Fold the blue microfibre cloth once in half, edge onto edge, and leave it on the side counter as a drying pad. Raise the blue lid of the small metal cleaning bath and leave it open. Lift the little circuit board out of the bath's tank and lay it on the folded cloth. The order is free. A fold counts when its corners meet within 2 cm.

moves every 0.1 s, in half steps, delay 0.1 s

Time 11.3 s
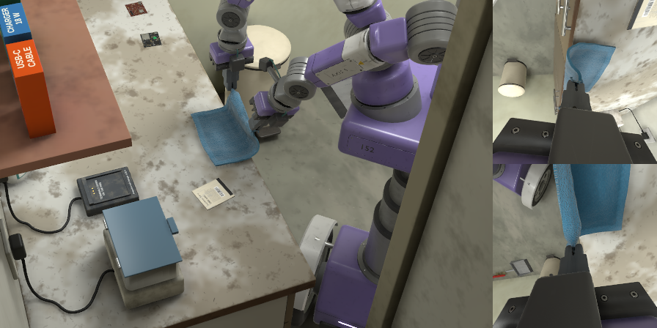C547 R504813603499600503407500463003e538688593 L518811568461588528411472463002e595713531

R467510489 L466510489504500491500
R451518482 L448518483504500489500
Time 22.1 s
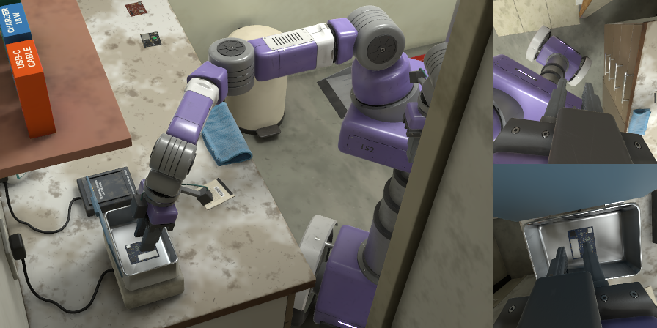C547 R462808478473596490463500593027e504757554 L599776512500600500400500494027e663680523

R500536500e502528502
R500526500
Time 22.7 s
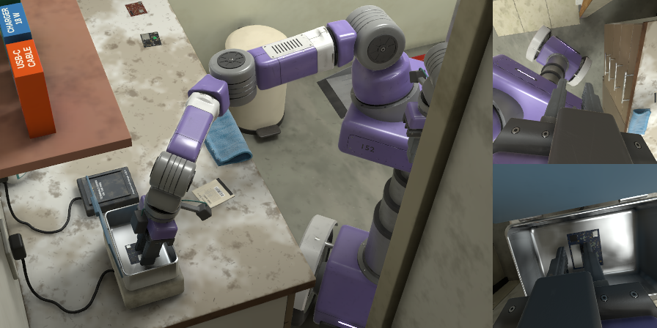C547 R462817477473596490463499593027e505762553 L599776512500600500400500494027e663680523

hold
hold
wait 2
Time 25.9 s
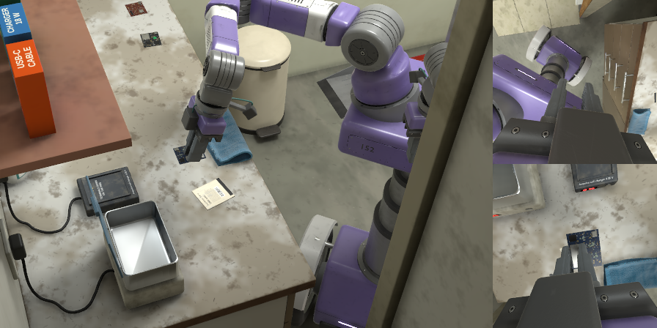C547 R485801534472595489463500593013e506754615 L599776512500600500400500494027e663680523

R535532597e561520592
R535534597e571520592
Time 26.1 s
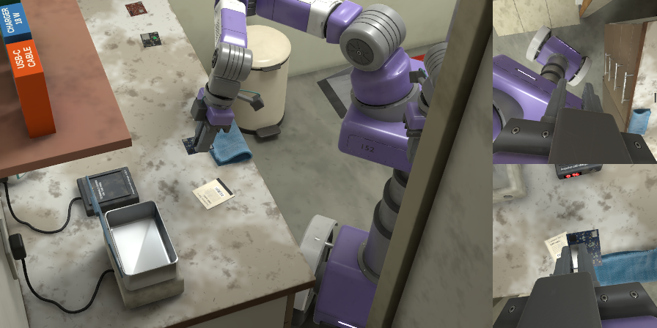C547 R489805545472595489463500593013e512756625 L599776512500600500400500494027e663680523

R536536595e580518588
R533538588e583518576
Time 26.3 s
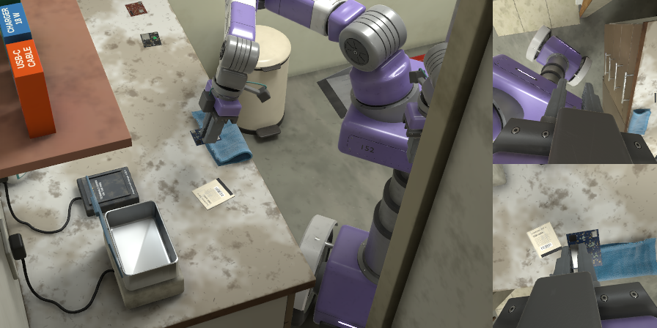C547 R493808555472595489463500593013e520759636 L599776512500600500400500494027e663680523

R525538566e569538553
R516536544e556598526
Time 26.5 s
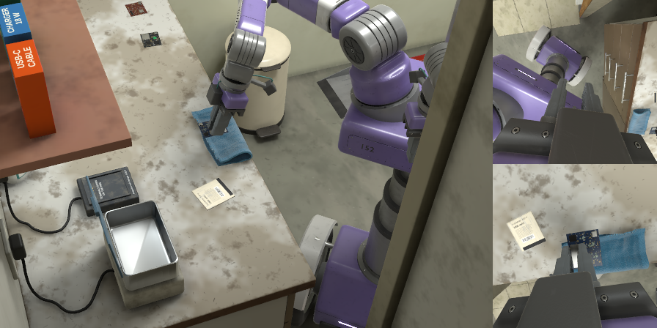C547 R496812565472595489463500593013e529761644 L599776512500600500400500494027e663680523

R510536533e554658495
R511540529e561676472
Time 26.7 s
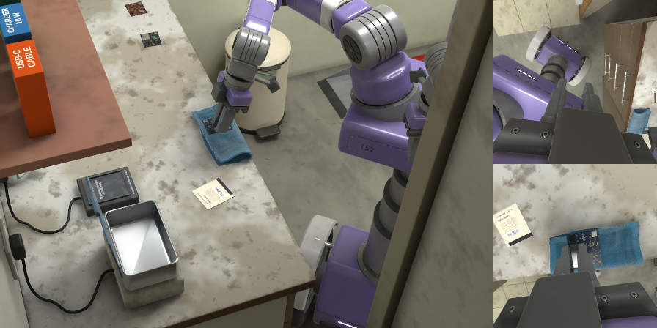C547 R498816570472595489463500593013e535770648 L599776512500600500400500494027e663680523

R509544524e565660452
R507544516e560628447
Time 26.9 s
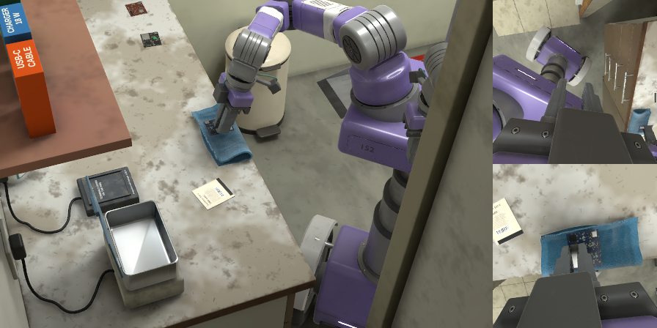C547 R499820573473595489463501593013e542789646 L599776512500600500400500494027e663680523

R505538507e544586454
R502526502e526550471
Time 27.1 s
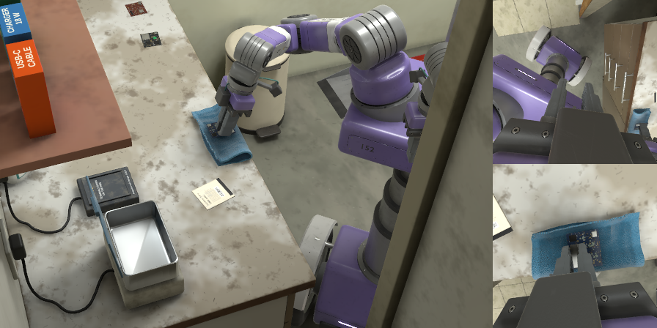C547 R500825575472595489463500593013e549803640 L599776512500600500400500494027e663680523

R500512500e509520486
hold
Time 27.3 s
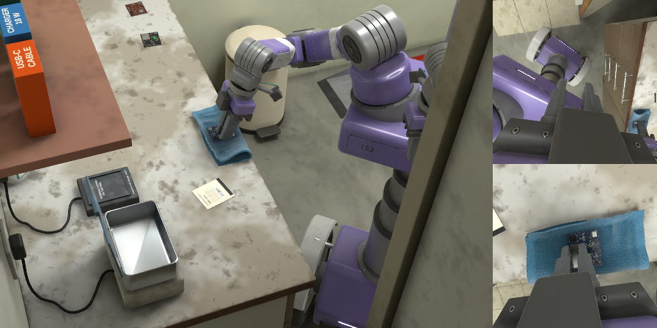C547 R500828576472596489463500593013e552809637 L599776512500600500400500494027e663680523

hold
R500500500500500500519
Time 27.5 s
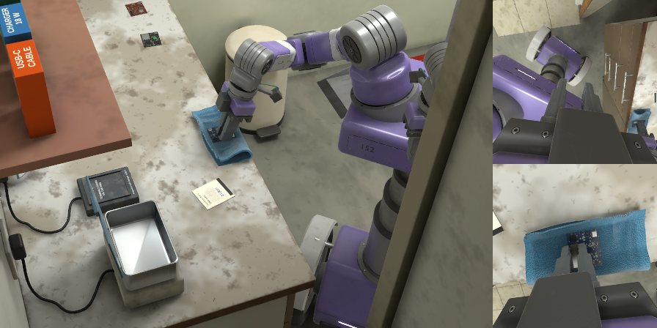C547 R500829576472596489463500593013e553810636 L599776512500600500400500494027e663680523

hold
hold
hold
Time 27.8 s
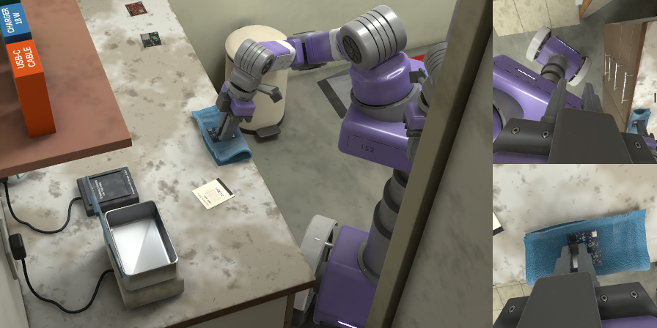C547 R500829576472596489463500593013e553810636 L599776512500600500400500494027e663680523

hold
hold
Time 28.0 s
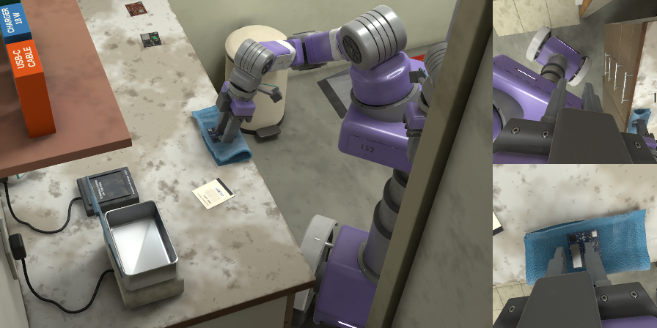C547 R500829576472596489463500593032e553810636 L599776512500600500400500494027e663680523

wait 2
R500498500
R500492500e491488506
R500480500e481474514
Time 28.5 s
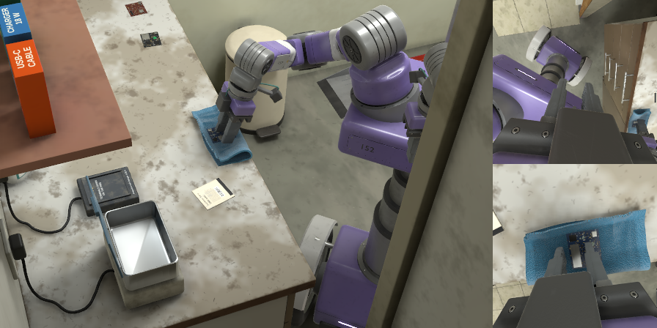C547 R500828576472596489463500593032e553809636 L599776512500600500400500494027e663680523

R500464500e469458520
R498448498e458440524
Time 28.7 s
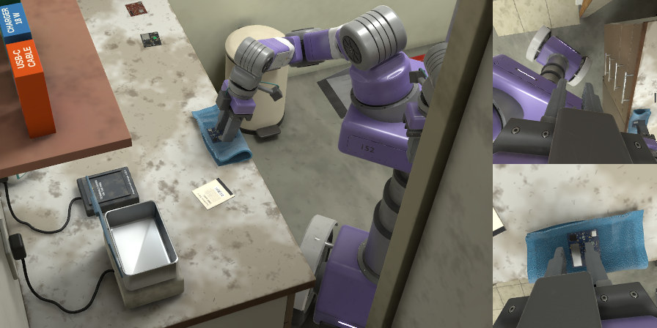C547 R500827576472596489463500593032e551807638 L599776512500600500400500494027e663680523

R497436495e450422527
R496428489e442402525
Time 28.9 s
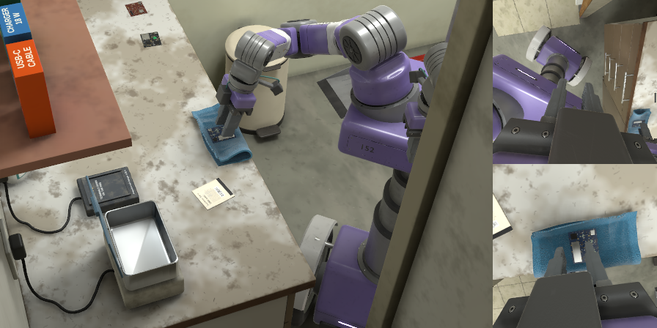C547 R500823576472596489463500593032e546801640 L599776512500600500400500494027e663680523

R492420478e435382519
R489418471e437384508
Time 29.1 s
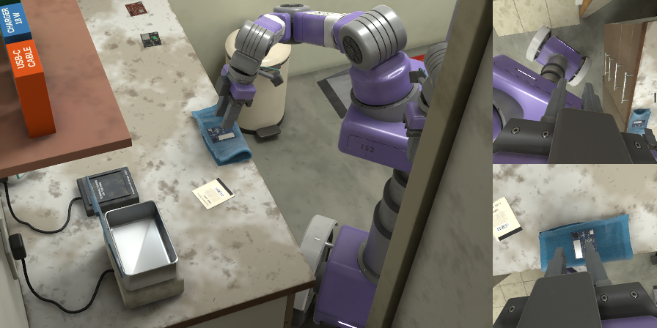C547 R500813575472596490463499593032e540791643 L599776512500600500400500494027e663680523

R490420467e444394493
R492432470e457414489
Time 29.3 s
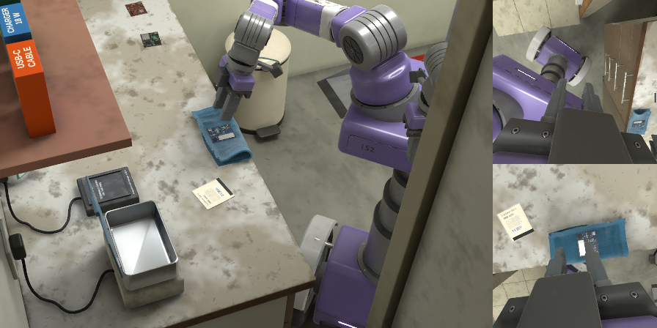C547 R499806572472596490463499593032e533777644 L599776512500600500400500494027e663680523

R494448478e470440486
R495468487
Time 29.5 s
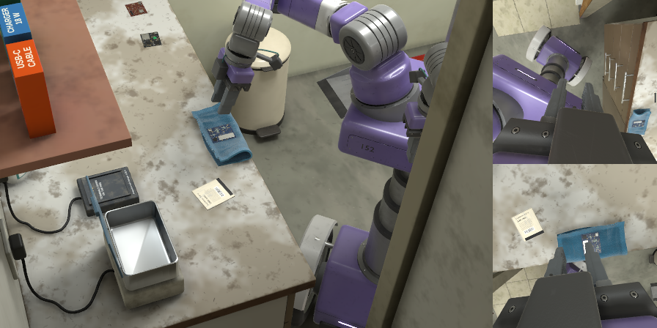C547 R498796568472596490463499593032e528767643 L599776512500600500400500494027e663680523

hold
hold
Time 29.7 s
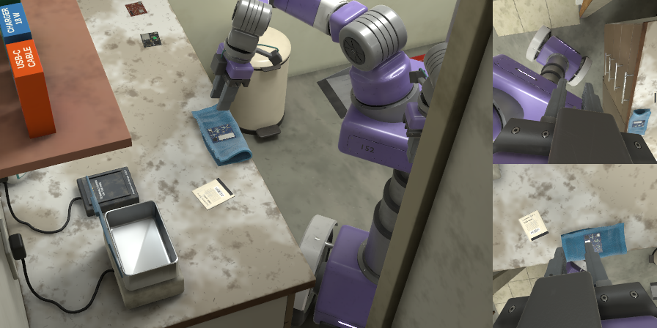C547 R498793567472596490463500593032e526764641 L599776512500600500400500494027e663680523

hold
hold
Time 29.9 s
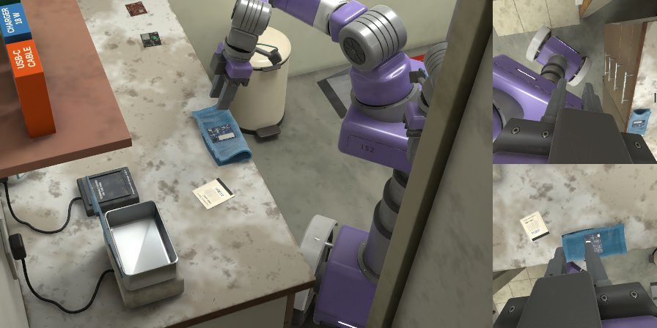C547 R497792566473596489463500593032e526763641 L599776512500600500400500494027e663680523

hold
hold
